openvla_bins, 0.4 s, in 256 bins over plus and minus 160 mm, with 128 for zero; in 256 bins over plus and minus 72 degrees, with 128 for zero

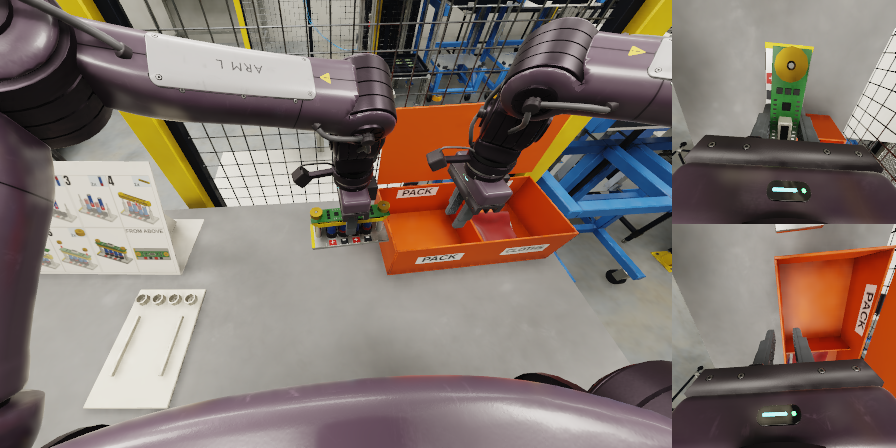R 243 -17 508, 0 60 80, -13 -79 60, 25. L 28 -5 531, 0 60 80, -13 -79 60, 31. Base. Head -6 53. Camera 628, 0 -60 -80

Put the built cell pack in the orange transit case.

128 128 128 128 128 128 58 128 128 128 128 128 128 0 129 123 128 128 128
